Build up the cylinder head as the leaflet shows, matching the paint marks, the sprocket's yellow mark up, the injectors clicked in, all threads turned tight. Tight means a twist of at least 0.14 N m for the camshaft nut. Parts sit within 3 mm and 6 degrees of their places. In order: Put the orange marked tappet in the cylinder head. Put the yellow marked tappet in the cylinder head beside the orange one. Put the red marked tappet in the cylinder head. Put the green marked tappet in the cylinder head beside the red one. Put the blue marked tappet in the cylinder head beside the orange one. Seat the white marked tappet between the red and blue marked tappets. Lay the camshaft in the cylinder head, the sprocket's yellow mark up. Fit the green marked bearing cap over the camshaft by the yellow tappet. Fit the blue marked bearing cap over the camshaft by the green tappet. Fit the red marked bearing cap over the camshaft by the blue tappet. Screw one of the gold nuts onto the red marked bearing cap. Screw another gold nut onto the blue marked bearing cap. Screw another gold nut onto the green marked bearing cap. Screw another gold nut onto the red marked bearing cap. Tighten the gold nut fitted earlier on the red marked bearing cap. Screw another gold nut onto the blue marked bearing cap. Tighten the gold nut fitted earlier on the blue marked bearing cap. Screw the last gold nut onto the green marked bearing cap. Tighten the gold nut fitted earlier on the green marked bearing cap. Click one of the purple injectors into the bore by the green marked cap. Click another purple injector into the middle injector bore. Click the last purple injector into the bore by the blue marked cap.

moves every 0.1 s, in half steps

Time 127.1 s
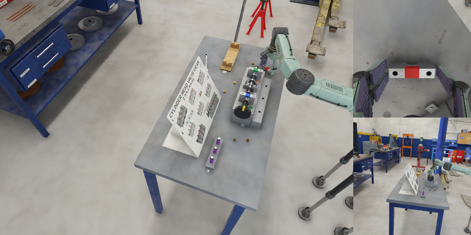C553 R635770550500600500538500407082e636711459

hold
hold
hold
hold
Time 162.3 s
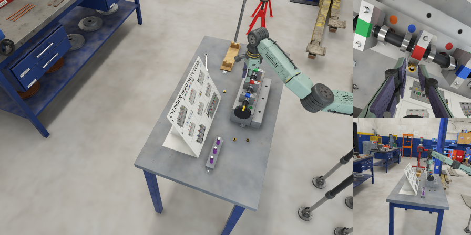C553 R586732491500600500513500401021e638697422

R502500499500390500500
R502500499500388500500e508486494
R500502498500390500500
R502500499500390500500
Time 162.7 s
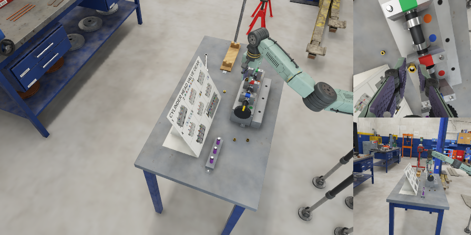C553 R586733491500600500575500433021e639694421

R502500499500388500500
R502500499500388502500
R502500500500390502500e509482496
R503500503502388500500
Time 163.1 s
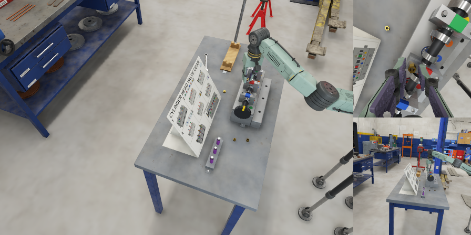C553 R586733491499600500599501510021e640692421

R503498503502390500500e508480500
R501500502500390500500
R501500502500390500500
R501500502502390500500
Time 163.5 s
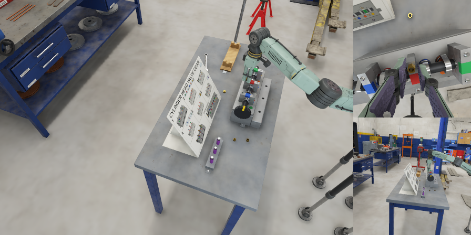C553 R587733491499600500560501580021e641689421

R500500502502390500500e497502503
R500500502500388498500
R500500502500408498486
R500500500500446500500
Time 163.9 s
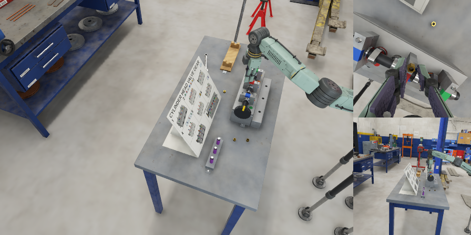C553 R587732492500600500484500599018e641689422

R500500500500474500500
hold
R500500502500524500500
R500500500500568500500e497508497
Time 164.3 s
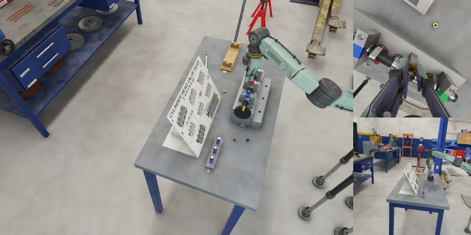C553 R587732491500600500489500599012e641689422

R500500500500598500500
R500500500500610500500e495516495
R500500500500610500500
R498500500500608500500e495518497
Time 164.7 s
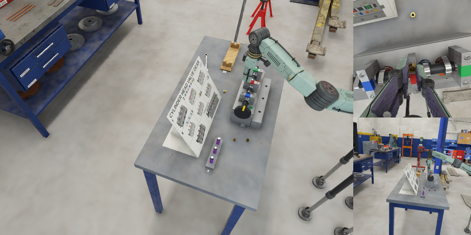C553 R587733491500600499555501584012e640692421

R498500500500608500500
R498500500500612500500e494516499
R498500500500610500500
R498500500500610500500e496512499
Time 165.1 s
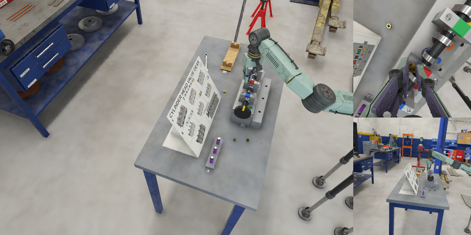C553 R586733491500600500600500509012e638696421

R498500500500608498500
R498500501500610498500e495512505
R498500501500610500500
R498500501500608500500e498510501
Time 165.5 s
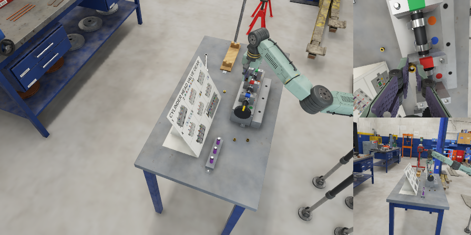C553 R586733491500600500575500434012e637698421

R498500501500608500500
R498500501500606500500e497510503
R500500502500608500500
R500500502500608500500e497504503
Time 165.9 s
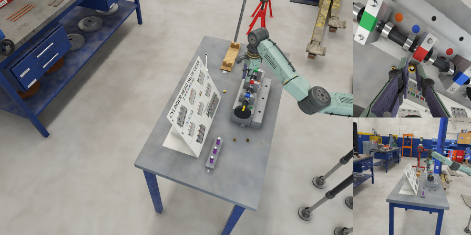C553 R586733491500600500507500400012e636701422

R500500502500610500500e504486501
R500500502500610500500e504486499
R500500502500586500500
R500500500500546500500
